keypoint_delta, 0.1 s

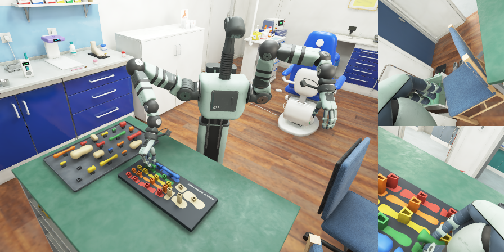R -135 739 809, 31 91 -28, -65 -1 -76, 1, tips 13 30 104, 13 48 105, 5 38 53, -9 37 46. L 576 478 836, 0 100 0, -1 0 100, 81, tips 13 10 103, 18 -89 104, 3 -89 105, -11 -90 102. Base. Camera 796, 3 54 84, 100 -5 0

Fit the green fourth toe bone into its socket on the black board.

R500503500497500497503500504t501510497i501491497m500500500r500500500 L500500500500500500500500500 B500500500
